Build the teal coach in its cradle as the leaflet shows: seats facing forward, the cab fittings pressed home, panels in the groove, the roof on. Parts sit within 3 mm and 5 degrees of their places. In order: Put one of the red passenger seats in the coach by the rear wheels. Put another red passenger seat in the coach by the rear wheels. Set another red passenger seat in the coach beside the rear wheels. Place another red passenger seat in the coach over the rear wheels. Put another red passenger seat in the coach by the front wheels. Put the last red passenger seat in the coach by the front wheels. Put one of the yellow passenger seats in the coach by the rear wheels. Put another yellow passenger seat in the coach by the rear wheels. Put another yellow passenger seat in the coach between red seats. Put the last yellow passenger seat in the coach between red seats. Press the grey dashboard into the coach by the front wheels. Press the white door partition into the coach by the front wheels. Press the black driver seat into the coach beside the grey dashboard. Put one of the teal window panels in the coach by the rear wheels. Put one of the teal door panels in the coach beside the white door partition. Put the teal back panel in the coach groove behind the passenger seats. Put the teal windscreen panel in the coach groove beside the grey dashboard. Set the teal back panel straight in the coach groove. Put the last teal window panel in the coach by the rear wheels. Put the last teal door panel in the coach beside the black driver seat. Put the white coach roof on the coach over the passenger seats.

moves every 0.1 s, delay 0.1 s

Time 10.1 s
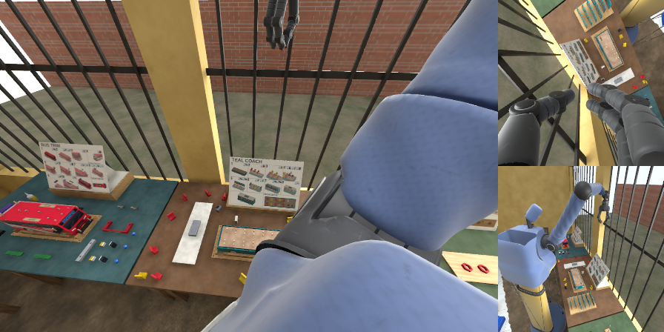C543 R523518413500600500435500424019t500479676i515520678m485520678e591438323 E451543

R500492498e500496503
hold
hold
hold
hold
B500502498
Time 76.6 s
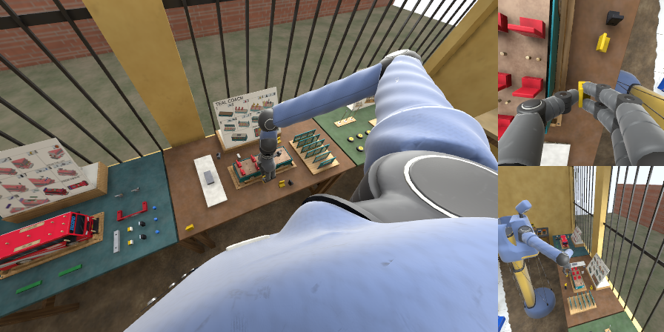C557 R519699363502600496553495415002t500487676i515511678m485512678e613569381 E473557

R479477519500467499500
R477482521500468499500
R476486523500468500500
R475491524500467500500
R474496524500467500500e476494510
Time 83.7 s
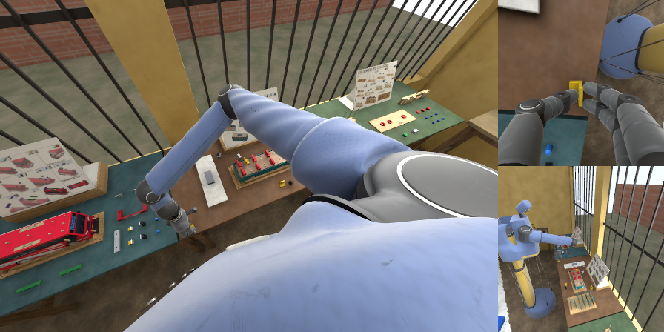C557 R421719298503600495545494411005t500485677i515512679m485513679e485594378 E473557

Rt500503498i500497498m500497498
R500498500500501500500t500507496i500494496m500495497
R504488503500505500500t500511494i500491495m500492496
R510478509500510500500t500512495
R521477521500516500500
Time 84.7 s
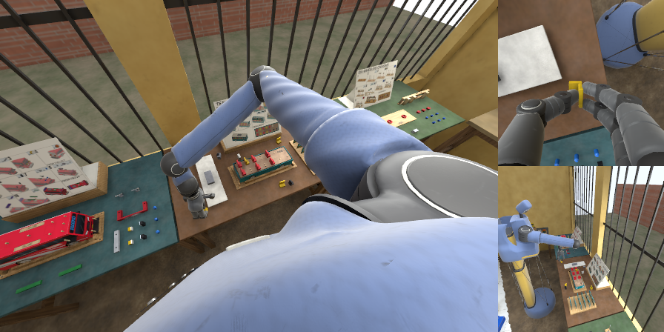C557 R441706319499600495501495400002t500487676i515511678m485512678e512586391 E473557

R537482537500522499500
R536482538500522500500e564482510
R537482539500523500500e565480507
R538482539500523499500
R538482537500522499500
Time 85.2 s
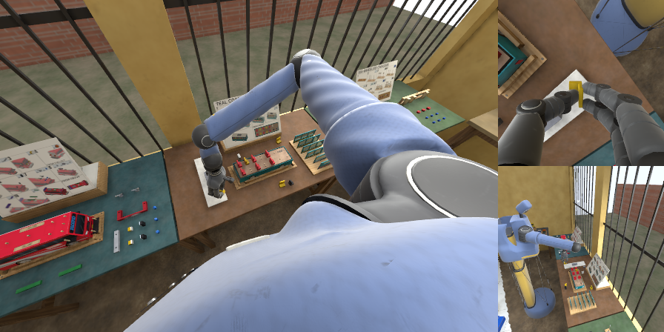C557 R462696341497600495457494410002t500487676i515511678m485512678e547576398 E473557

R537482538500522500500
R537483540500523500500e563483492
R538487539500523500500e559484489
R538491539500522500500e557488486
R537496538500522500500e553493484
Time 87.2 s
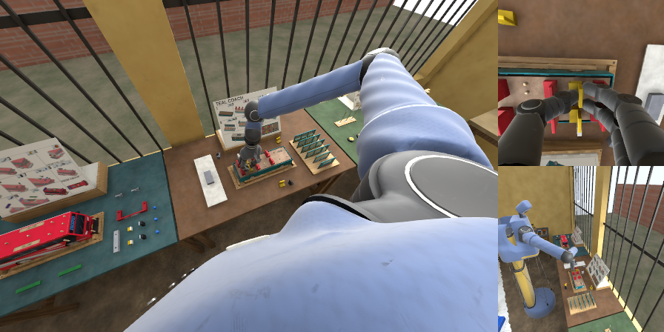C557 R497700378493600498407492464002t500487676i515511678m485512678e602571387 E473557

R499500499
hold
hold
hold
hold
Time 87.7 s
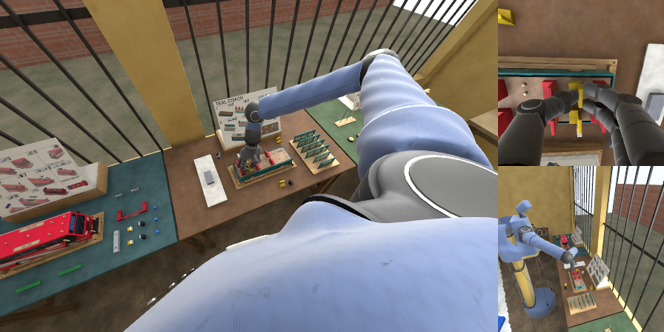C557 R497701378492600497407492465002t500487676i515511678m485512678e602572386 E473557

R500498498
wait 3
R500501498t500505498i500496499m500495498
R500503498t500499500i500499500m500499500
Rt500499500i500501500m500502500
Rt500498500i500503500m500503500
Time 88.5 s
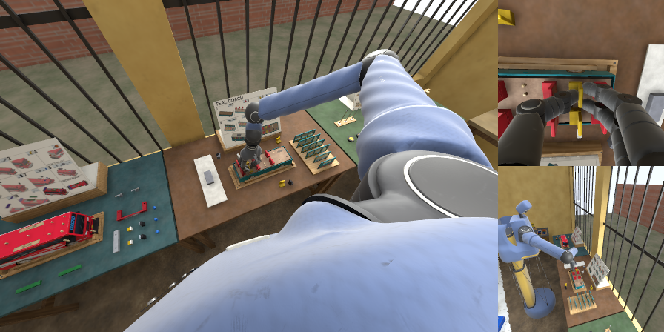C557 R497702378492600498407492465003t500486676i515511679m485512678e602572386 E473557

Rt500497500i500504500m500504500
Rt500495500i500506500m500505500
Rt500497500
hold
hold
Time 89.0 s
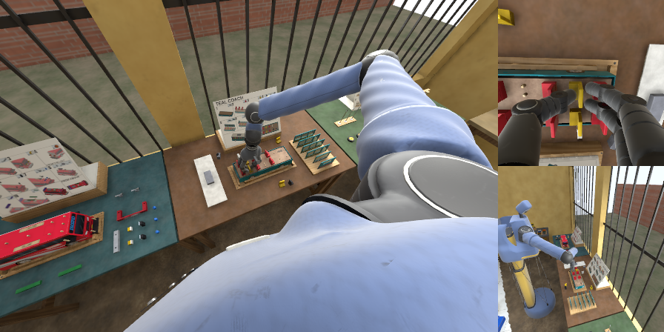C557 R497702378492600497407492465014t500481677i515517679m485518678e602572386 E473557

hold
R499497499t500496500i500504500m500503500
R499486499t500488500i500512500m500512500
R500473499500499500500t500487500i500513500m500513500e506483500
R504463504501497499500
R509461511501495499500
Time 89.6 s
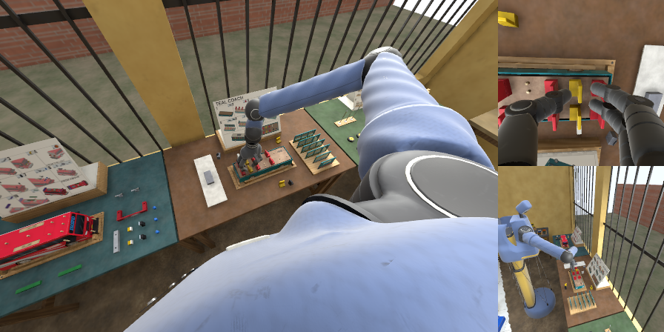C557 R497696377492600497407492464034t500471677i515528679m485528678e603569386 E473557

R519473526500493499500
R529487539500492499500
R534496545500492498500e523490489
R535498547500492498500e520491490
R534498546501492499500e516493491
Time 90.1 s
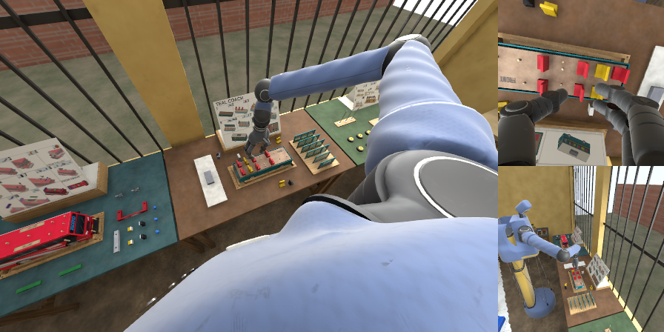C557 R508685392493600498412493453043t500467677i515532679m485532678e614560382 E473557

R535498546501492499500
R533500545501492499500
R534505545502492498500
R533510545502492498500e503501498
R533516544502492499500e497502502
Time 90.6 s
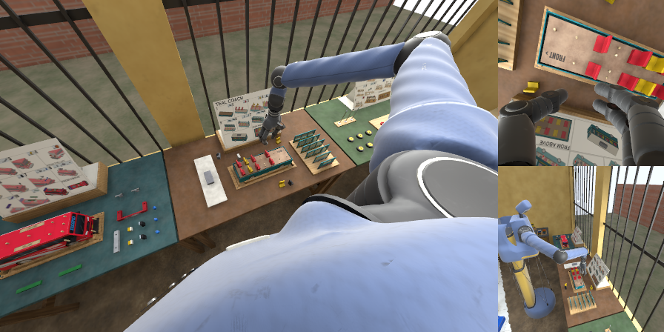C557 R529687420496600497421495439043t500467677i515532679m485532678e621558378 E473557

R532521542502492499500
R529525539502492499500
R527531535502492499500
R522532529502493499500
R514531518502494499500
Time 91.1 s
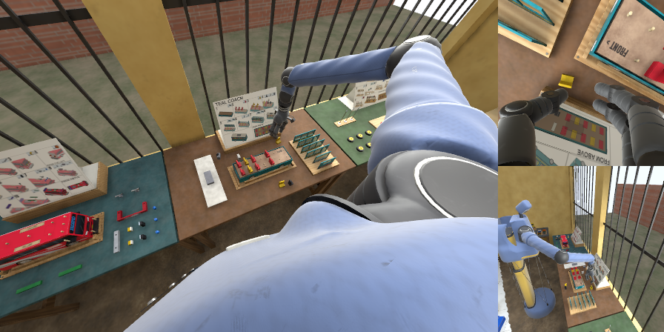C557 R546700443497600497432496427043t500467677i515532679m485532678e617561379 E473557

R505525506502496499500
R501513500e493506503
hold
hold
hold
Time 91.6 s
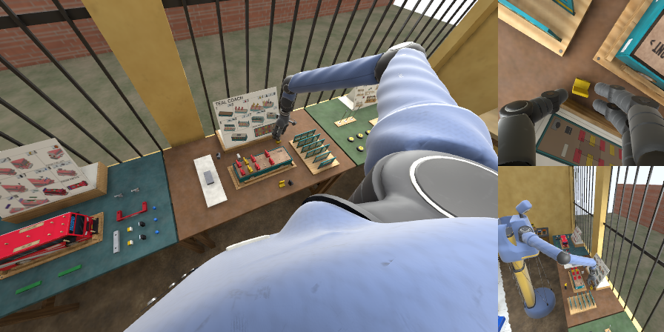C557 R551711449498600498437498423043t500467677i515532679m485532678e613565381 E473557

R499508499t500504500i500495500m500495500
R499516499501501500500t500505500i500494500m500494500
R499518498t500505500i500494500m500494500
R500515499t500501500i500498500m500499500
R500508498t500505499i500495499m500495499
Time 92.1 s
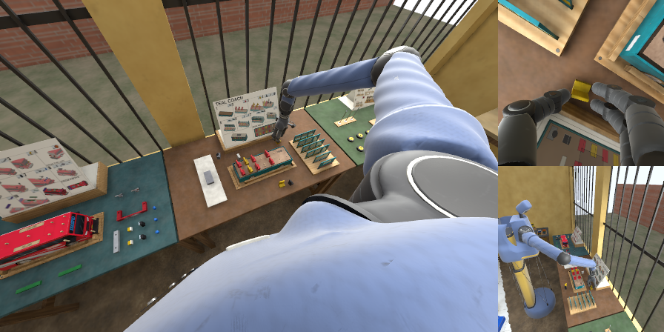C557 R550717449498600499436498423033t500471677i515527679m485527678e612569382 E473557

Rt500503500i500498500m500498500
Rt500503499i500496499m500496499
R500495499t500506498i500495498m500494498
R500485499
R499473498500499500500t500505499i500497499
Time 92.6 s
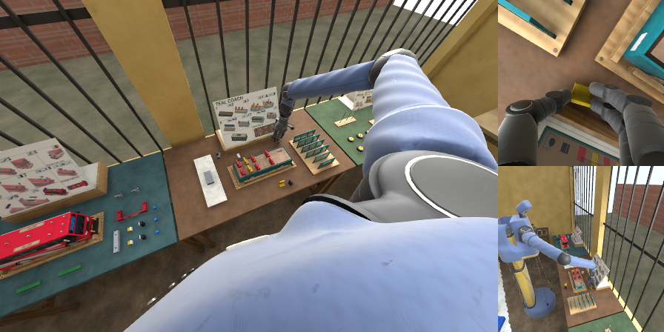C557 R551719449498600500436499423027t500474676i515522677m485525678e611570382 E473557

R495463492499492500500t500503499i500499500m500495499
R488459484499484500500i500500501e506479499
R480463473500476499500t500502500i500501501m500496499e505480499
R473469464500470499500t500501500i500502501e501484501
R469475460499468500500m500497499e498487502
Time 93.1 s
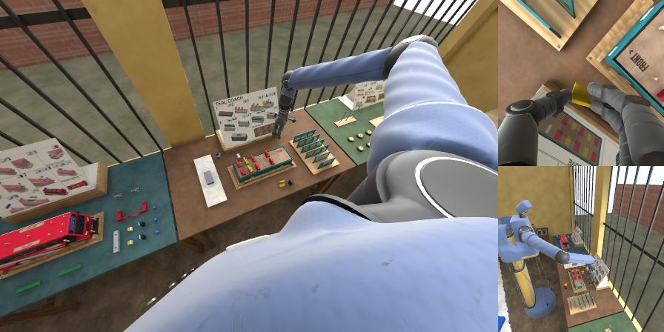C557 R547703444498600500450499413025t500475676i515519677m485525678e617560379 E473557

R468476458499466500500t500501500i500502500
R469479458499467500500t500500499i500502500
R468482457499467500500t500499500m500498500
R466486455499467499500e485492509
R467493456498468499500t500504499i500499499m500496499
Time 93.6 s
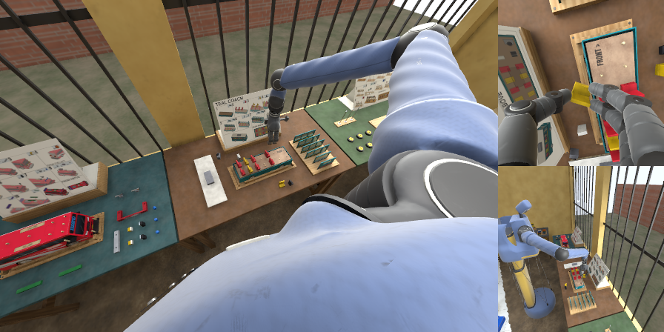C557 R529690420499600500517500401028t500473676i515522678m485525678e617554380 E473557

R470505462499470500500t500506498i500497499m500495498
R476517468499474500500t500505499
R487524480499485500500
R495522493m500495499
R500513497t500503499m500496499
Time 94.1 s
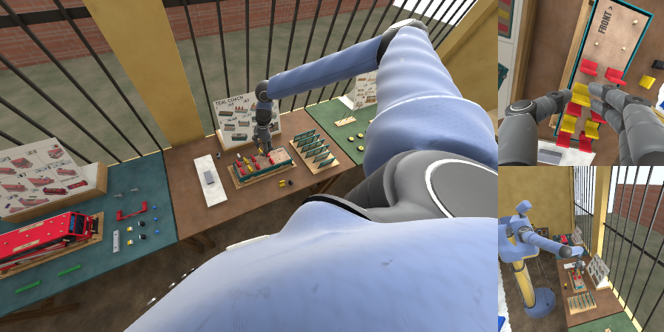C557 R515694403501600499562498421025t500474676i515520677m485525678e607554386 E473557

R500502498500500501500t500502499i500501500
Rt500501500i500502501m500497500
R499498499m500497499
R499499499m500496499
R499501499501500498500e493499503
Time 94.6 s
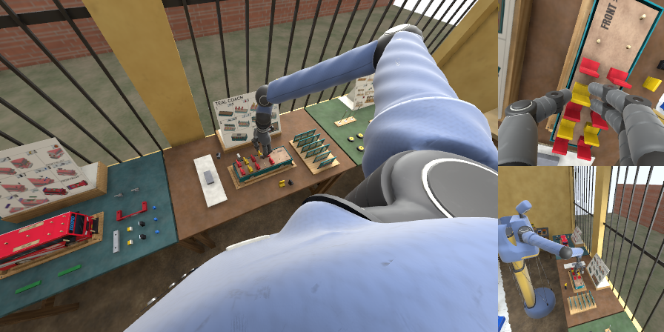C557 R515698402500600498562499422027t500474676i515521677m485525678e606556386 E473557

R499503499501499496500m500497499
R498505499
R500506498501500499500t500501500m500498500
R500503498i500501500
hold
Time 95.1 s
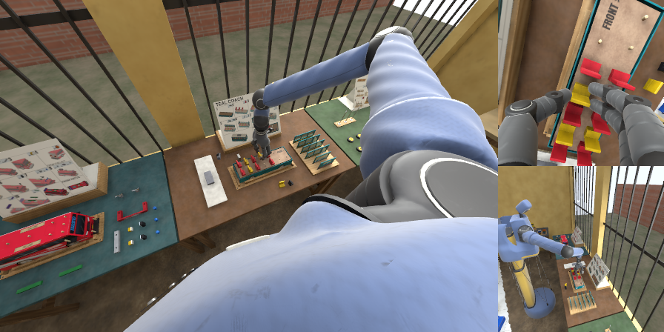C557 R515702402504600499563497422027t500473677i515521678m485525678e602558388 E473557

R499498499
hold
Rm500498499
hold
R500499499t500501500m500499500
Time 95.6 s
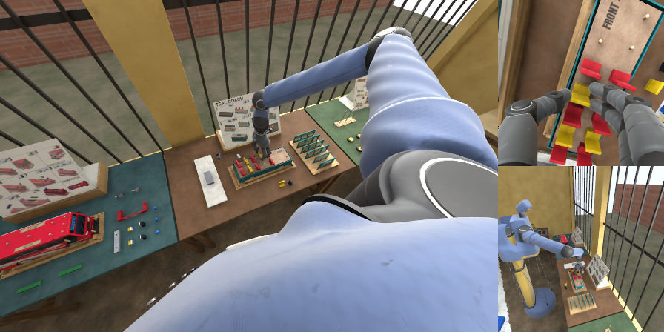C557 R515702402504600500563497422028t500473677i515522678m485525679e602559388 E473557

R500501499t500501500m500500501
R500502498t500498500i500502500m500502500
Rt500497500i500503500m500503500
Rt500495500i500505500m500504500
Rt500496500i500507500m500505500
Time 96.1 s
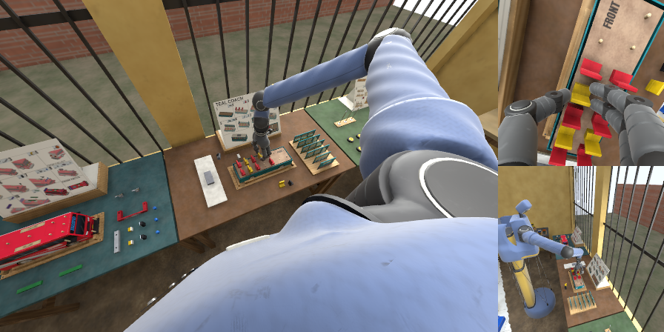C557 R515703402504600500563497422031t500471677i515524678m485527679e602559388 E473557

hold
Rm500502499
hold
Ri500501500
R499491499t500506499i500492500m500491500
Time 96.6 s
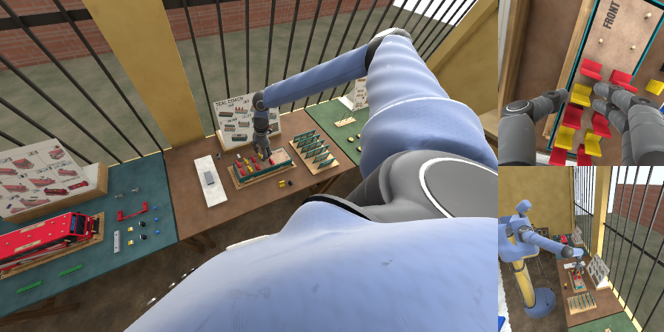C557 R515703402504600500563497422041t500467677i515530678m485531678e602559388 E473557

R499477499i500490500m500489500
R502465496500502500500t500506500i500495500m500494500
R507458490499505500500t500505500i500496500m500495500e517480493
R516465478499507500500t500504500i500497500
R528483463499508500500t500502500i500499500
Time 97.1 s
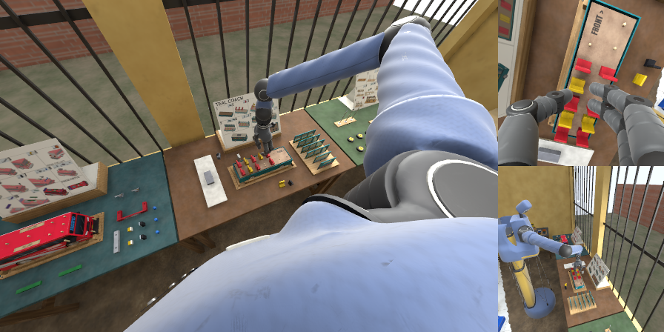C557 R517687399503600500559498419024t500475677i515522678m485522678e607552385 E473557

R537497453498508500500t500507498i500494499m500494498
R540503451498508499500t500502499i500499499m500498499
R538511452498509499500t500506498i500495499m500495499e537506476
R533523456498508500500t500498501i500502501m500503501e530509478
R528534463499508500500m500503501
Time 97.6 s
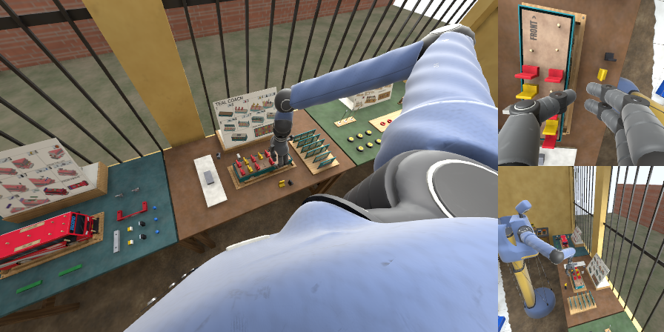C557 R536689375503600497545496411013t500481675i515517677m485516677e627553374 E473557

R521543472499508500500
R514542480499507500500
R508535489499505501500
R503522496500503501500
hold
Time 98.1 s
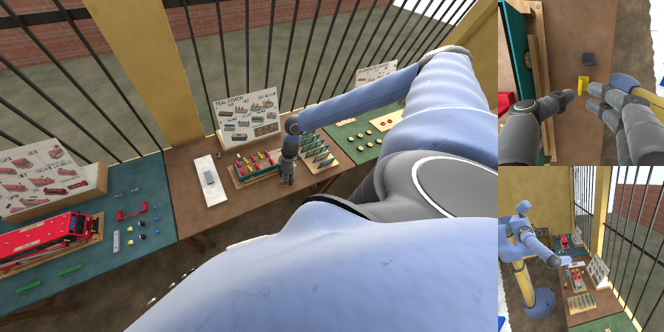C557 R545710364502600494534494406019t500478676i515520678m485520678e633563368 E473557

hold
R499498499
hold
hold
R500507499500501500500t500503500i500496500m500496500e496501502
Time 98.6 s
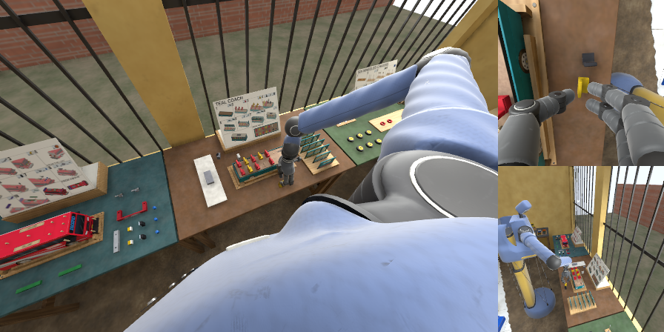C557 R545711364502600495533495406019t500478676i515520678m485520678e633564368 E473557

R500515499t500504500i500495500m500495500e495505503
R499517498t500504500i500495500e500512499
R500514498t500504500i500495500m500495500e503516495
R501508499t500504500i500495500m500495500e503509496
Rt500504500i500495500m500495500e503503497
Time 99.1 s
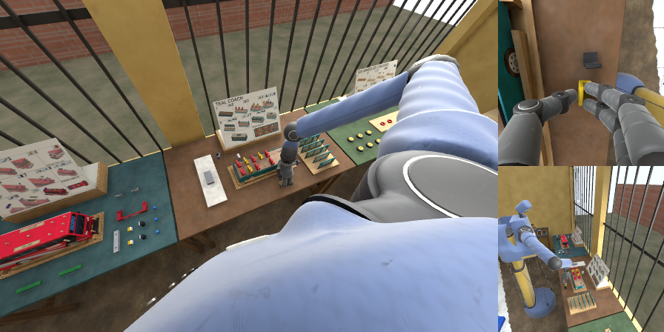C557 R546719364502600494532494406007t500484676i515514678m485514678e631568369 E473557

R499498499t500501500i500495500m500495500
R499496498t500502499i500498499m500498499
R499486499t500507497i500495497m500496497
R499474499500499500500t500511495i500493496m500493496
R497467500500492500500t500511495
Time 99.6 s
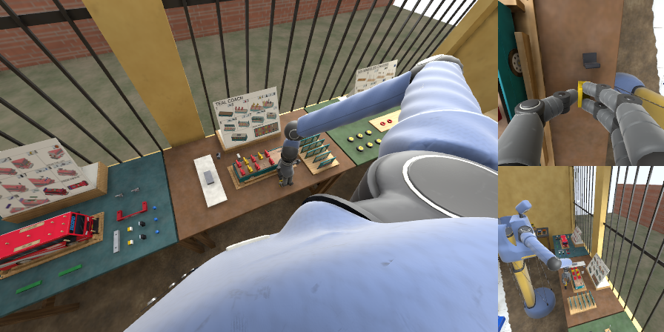C557 R546715364502600495533495406003t500485676i515511678m485511678e633568368 E473557

R494465503500483500500i500492497m500492497
R490468507500475499500
R486472510500470499500t500510496e490487510
R483475513500467499500e485487513
R481477514500467499500e484490513
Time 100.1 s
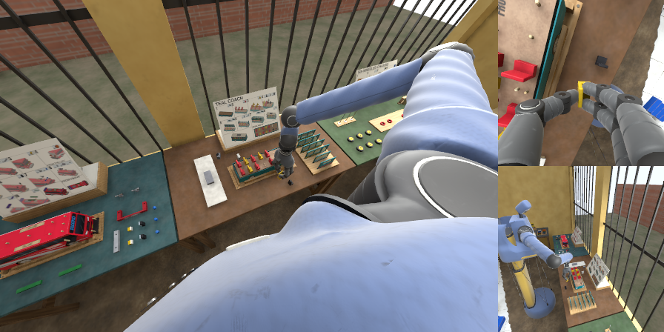C557 R541699368503600497569495427002t500486676i515511678m485511677e633561369 E473557

R480479514500467499500e483492513
R480480516500467500500e482490512
R478482516500468500500
R477485518500468500500
R476492518500467499500
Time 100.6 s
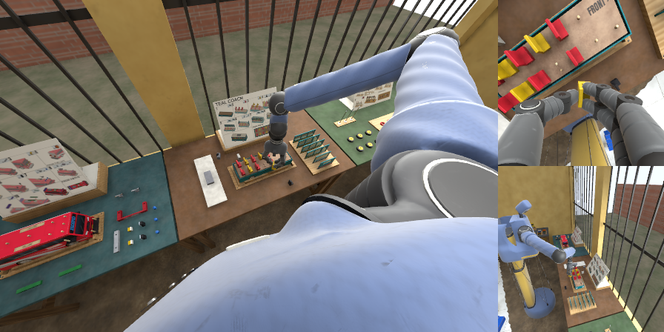C557 R530689377505600499598495482002t500486676i515511678m485511677e623555377 E473557

R476498519500467499500
R479508516500470500500e478500512
R484516512500474500500
R491521506500484500500
R497522501
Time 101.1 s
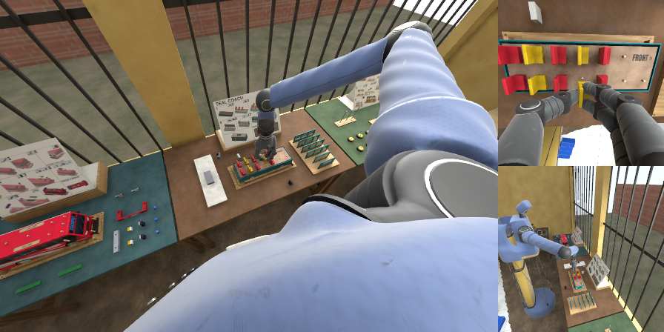C557 R519693387506600501593494537002t500486676i515511678m485511677e610554384 E473557

R500513499
R500503498501500501500
hold
hold
R500501500501501500500
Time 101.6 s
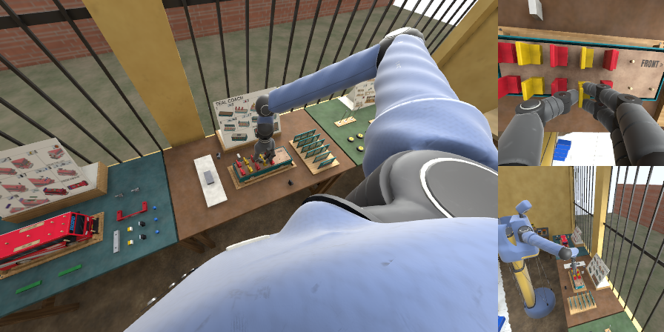C557 R519698387505600502592495539002t500486676i515511678m485511677e608558385 E473557

R500504500501501499500
R500505499
R499505499
R499503499
hold
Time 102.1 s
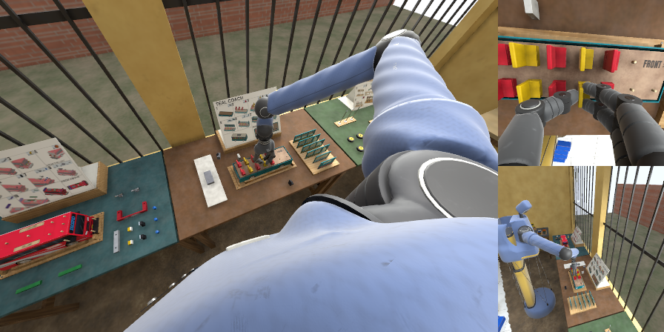C557 R519701387506600502592494538002t500486676i515511678m485511677e607559385 E473557

R500499499
hold
Rt500507497i500494497m500494498
R499501498t500503499i500498499m500498499
R499503498t500499500i500501500m500501500
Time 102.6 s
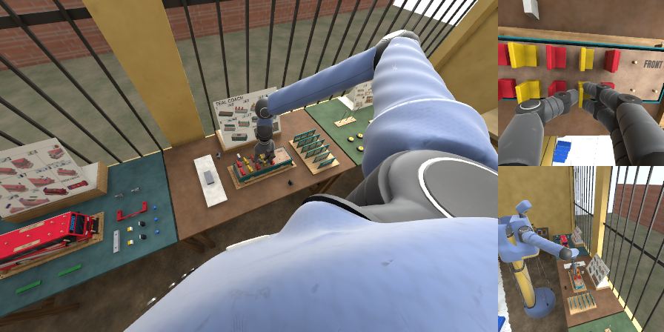C557 R519701387506600502592494538002t500486676i515511678m485511677e607560386 E473557

Rt500498500i500502500m500502500
R500499499t500497500i500503500m500503500
Rt500496500i500504500m500504500
Rt500497500i500504500m500504500
R499497499500501500500t500497500i500505500m500505500
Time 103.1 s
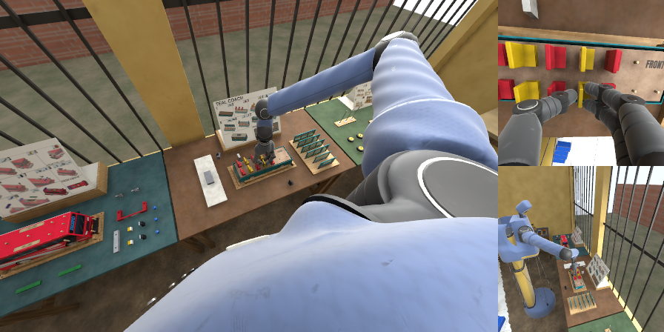C557 R519702387506600502592494538010t500482676i515514678m485514678e606560386 E473557

R498486499500502500500t500489500i500513500m500512500
R496475500500505500500m500511500
R490476502500516500500e496490502
R483482505500527500500m500504500e487494506
R476490508500532500500e481498509
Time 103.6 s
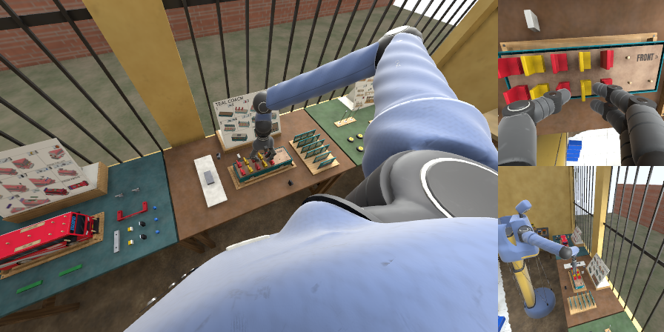C557 R516694389505600501598494520034t500471676i515528678m485527678e606558386 E473557

R474496508500533500500e478504509
R473497510500534500500
R473499509500534500500
R474499508500534500500
R474498508501533501500
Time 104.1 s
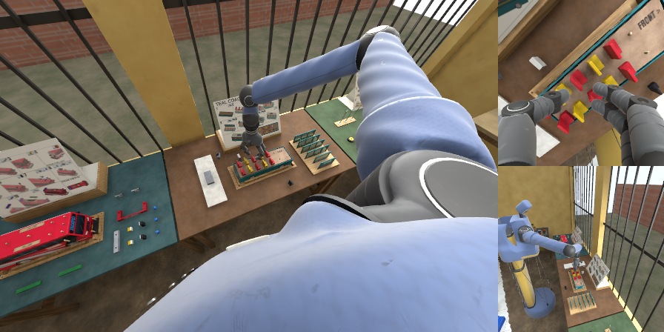C557 R502692394505600497590494457036t500470676i515529678m485528678e595559391 E473557

R473498508501533501500
R473498509501533500500e480505506
R473499509501533500500
R473499509501534500500
R474499508501534501500
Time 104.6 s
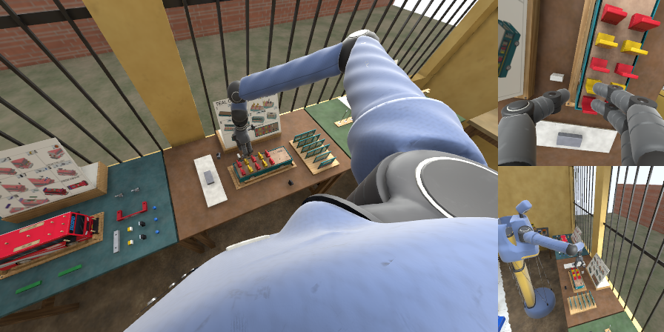C557 R487692400503600495546495411036t500470676i515529678m485529678e584562394 E473557

R475500509501533501500
R474502509501533500500
R474505508500533500500e479511503
R473506508501534501500
R475508508501534500500
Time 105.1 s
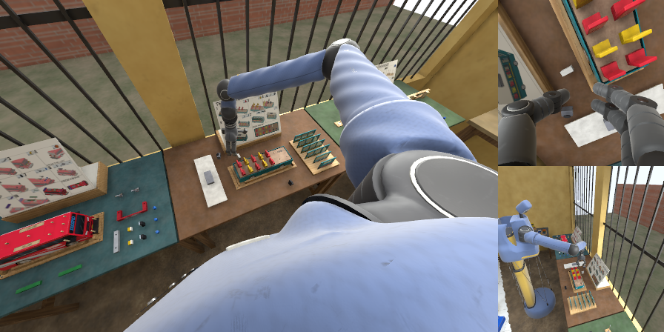C557 R474694405500600495489495401036t500470676i515529678m485529678e573568396 E473557

R476510507501533500500
R476511507501533500500
R477512507501533500500e482517499
R477513507501534500500e481516499
R476513507501534500500
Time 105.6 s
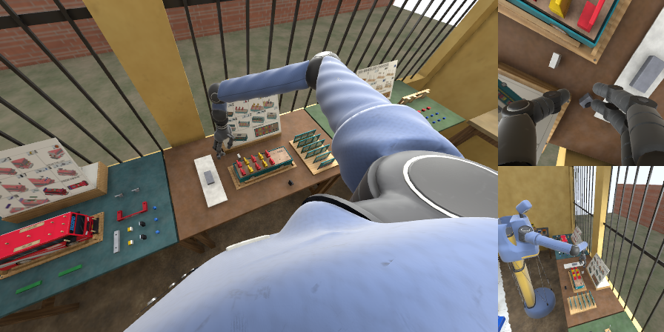C557 R460701410497600497426496433036t500470676i515529678m485529678e563577396 E473557

R477513507502533500500
R479514506502533500500
R480514506501531501500
R486512504501525501500
R492510501501518500500
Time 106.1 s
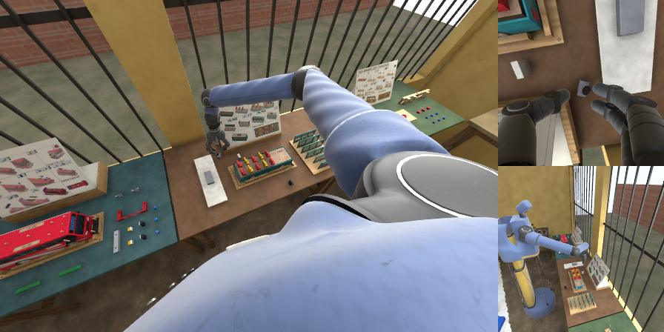C557 R448710415497600499401496488036t500470676i515529678m485529678e552587394 E473557

R497505499501509500500
hold
hold
hold
R499506500500500500500e496502499
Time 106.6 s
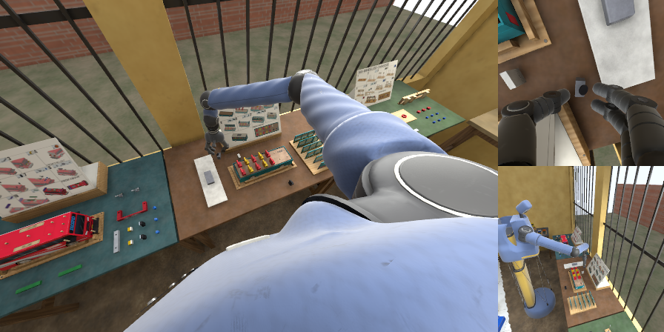C557 R447712415497600500400497500036t500470676i515529678m485529678e550591394 E473557

R499514500t500503500i500496500m500497500e494506498
R499517499i500495500m500496500e495509497
R500517498t500504500m500496500
R500515499t500503500i500495500m500496500
R500513498t500503500i500495500m500496500
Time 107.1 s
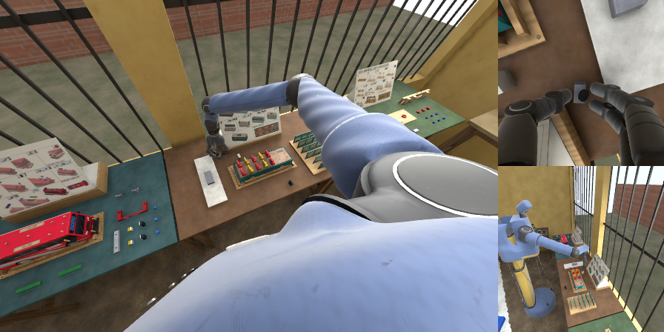C557 R447721415497600500400497500028t500474676i515524678m485525678e548594393 E473557

R500506499t500503500i500495500m500496500
R500501499t500503500i500495500m500496500
Rt500503500i500495500m500496500
Rt500503501i500495500m500496501
Rt500499501i500500499m500496501
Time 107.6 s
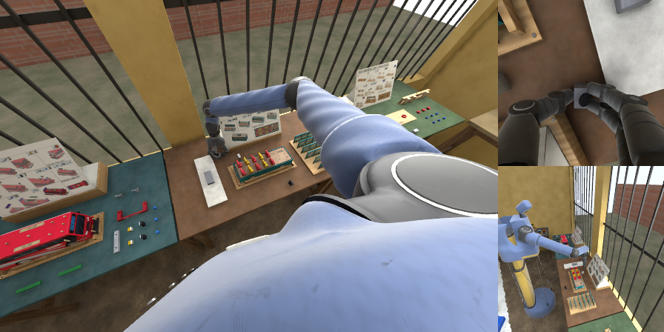C557 R447724415497600500400497500018t500478676i515517678m485519678e547596392 E473557

R500496499t500502499i500498499m500499499
R500486499t500508496i500494497m500495497
R501473499t500514495i500490497m500492496
R509462497500499500500t500513495i500489496m500491496
R521460495500497500500e525478506
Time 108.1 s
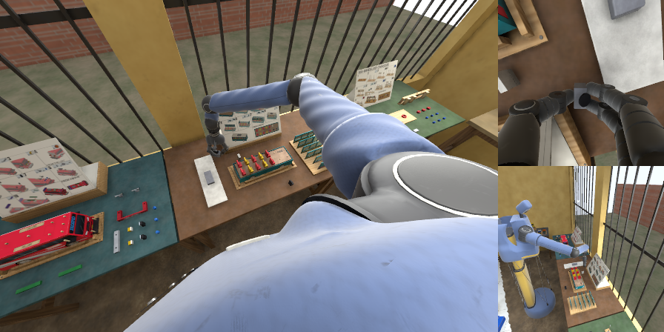C557 R448716415496600500400496500015t500479676i515516678m485518677e549593393 E473557

R537465495500496500500i500489496m500490496
R549474494499495500500
R555479493499494500500m500491497
R555480493499494499500
R555480493499494499500e551483491
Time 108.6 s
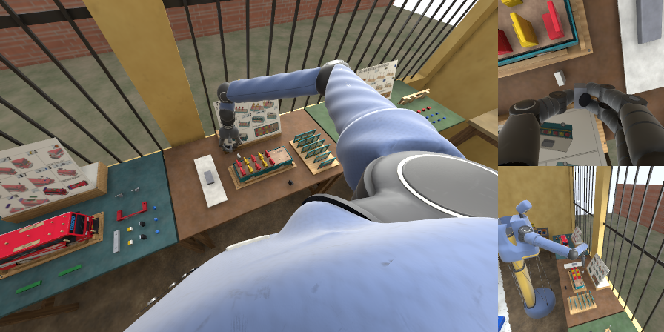C557 R471700413496600501401496491015t500479676i515516678m485517677e573582393 E473557

R556480493499494499500e554482488
R558482493499494499500e554484485
R558485492499494499500e553487482
R558491492499494500500e551489479
R559496493499494500500
